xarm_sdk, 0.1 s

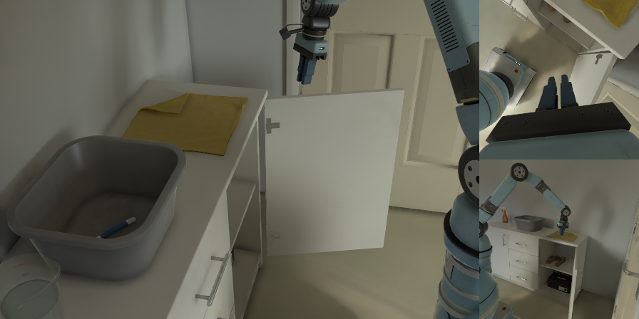R 640 -466 486, 14 16 -98, 70 -72 -2, 12. Camera 411 1043 1292, 23 -78 -58, -97 -25 -4
arm.set_servo_cartesian([640.0, -466.0, 486.4, -179.0, -12.5, 43.8])
arm.set_gripper_position(110)

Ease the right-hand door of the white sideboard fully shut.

arm.set_servo_cartesian([613.6, -513.0, 476.4, -179.4, -10.8, 43.0])
arm.set_gripper_position(63)
